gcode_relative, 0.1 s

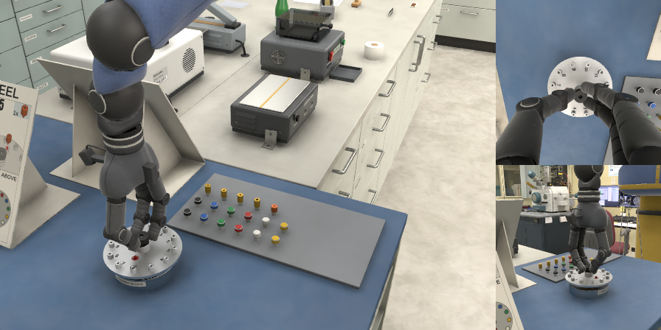R 880 93 81, 0 0 -100, -11 -99 0, 10, tips 0 -16 176, 15 13 177, -15 19 178. Base. Camera 491 667 659, 27 -79 -55, -95 -32 0

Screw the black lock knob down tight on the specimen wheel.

G91 G1 X0.5 Y-0.5 Z0.1 A0.1 B0.0 C-11.7 S0.0
M100 (base) 0.0 -0.1 -0.1
